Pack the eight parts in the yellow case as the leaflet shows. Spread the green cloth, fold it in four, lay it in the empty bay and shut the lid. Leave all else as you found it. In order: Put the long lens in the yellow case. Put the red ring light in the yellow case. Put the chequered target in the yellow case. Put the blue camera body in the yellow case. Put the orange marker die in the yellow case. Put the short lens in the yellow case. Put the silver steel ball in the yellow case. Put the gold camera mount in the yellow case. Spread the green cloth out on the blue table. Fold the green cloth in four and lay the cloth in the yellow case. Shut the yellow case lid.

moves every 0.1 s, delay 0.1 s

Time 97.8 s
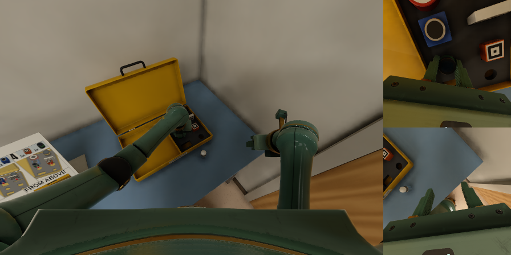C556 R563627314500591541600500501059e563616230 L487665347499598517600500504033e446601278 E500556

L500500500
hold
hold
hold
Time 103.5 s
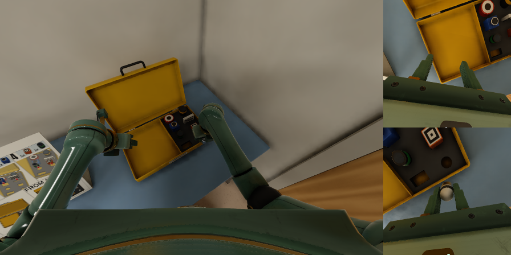C557 R514650335495599516596500528027e549610260 L438627314500591542600500500059e403608235 E500556

R500510527
R500519514501499501500
R501522505
R501520501
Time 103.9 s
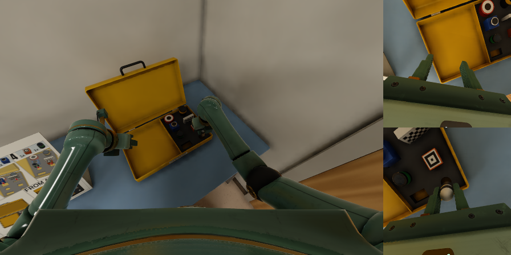C557 R514655345495599516596500529027e549604272 L438627314500591542600500500059e403608235 E500556

R500512500501500500500
R500504500
hold
hold
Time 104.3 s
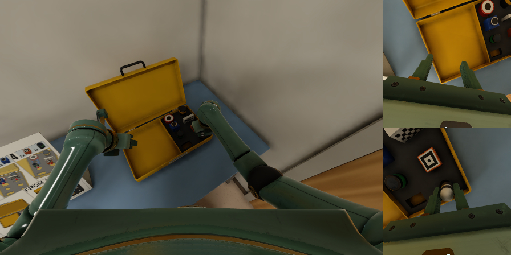C557 R514660345495598517596500529027e551604272 L438627314500591541600500500059e403608236 E500556

hold
R499501500
R497503500
R496503500
R497503500
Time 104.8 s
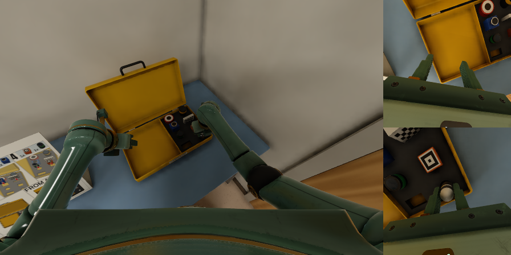C557 R513661346495598517596500529027e550604272 L438627314500591541600500500059e403608236 E500556

R498504500
R499504500
R500504499
R500505499
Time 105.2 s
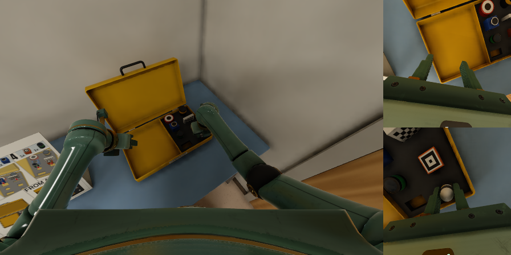C557 R512663346495598517596500529027e550604273 L438627314500591541600500500059e403608236 E500556

R501505499
R500504500
R500504500
R500504500
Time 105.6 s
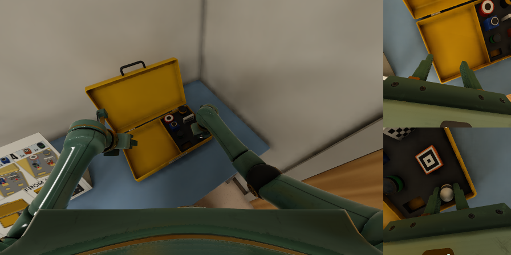C557 R512665346495598517596500529027e550604273 L438627314500591541600500500059e403608236 E500556

hold
R500499500
hold
hold
